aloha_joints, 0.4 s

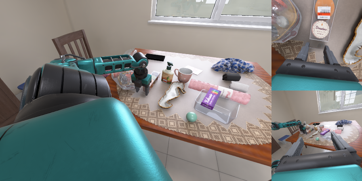R joints 9 23 4 138 -92 68 -28, 366 -85 292, 35 93 -7, 94 -35 2, 94. L joints -29 71 23 101 -115 77 39, 350 543 36, 16 12 -98, 57 -82 0, 50. Torso joints 135. Camera 78 77 471, 34 70 -62, 90 -44 0
[-0.499, 1.239, 0.400, 1.760, -2.008, 1.351, 0.672, 0.53, 0.162, 0.409, 0.066, 2.406, -1.607, 1.186, -0.495, 1.00, 0.135]

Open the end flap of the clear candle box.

[-0.096, 1.411, -0.059, 1.554, -1.712, 1.445, 0.589, 0.51, 0.166, 0.410, 0.066, 2.407, -1.607, 1.187, -0.491, 1.00, 0.134]
